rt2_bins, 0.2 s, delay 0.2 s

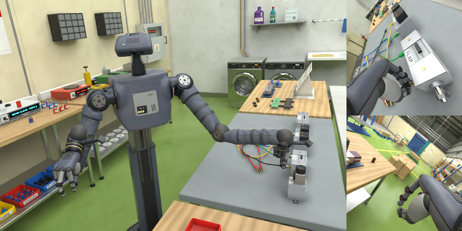R 492 -408 244, 33 -14 -94, 81 -47 35, 19, tips 11 23 124, 20 37 119, 4 78 125, -10 41 60, -22 40 54. L 480 564 57, -3 -4 -100, 74 -67 0, 10, tips 16 -35 125, 23 -59 126, 6 -60 125, -10 -43 55, -22 -42 51. Base. Camera 1406 -354 778, -88 34 -33, 38 92 -8

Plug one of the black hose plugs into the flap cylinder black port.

0 128 128 128 128 128 128 205 128 128 128 128 128 128 128 128 128 128 128 128 128 128 128 133 131 128 128 128 128 255 128 128 128 128 128 128 128 128 128 128 128 128 128 128 128 128 128 128
